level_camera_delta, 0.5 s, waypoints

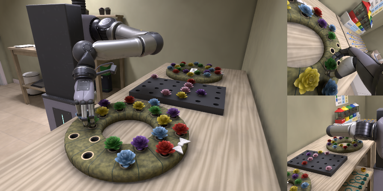R -151 260 436, 0 100 0, 13 0 -99, 39, tips 12 12 105, 20 64 105, 5 64 105, -8 36 49. Base. Camera 1177, 0 39 92, 100 -1 0

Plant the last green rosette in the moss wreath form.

R500504500500500500487t501508499i500497500m500495499r500499501
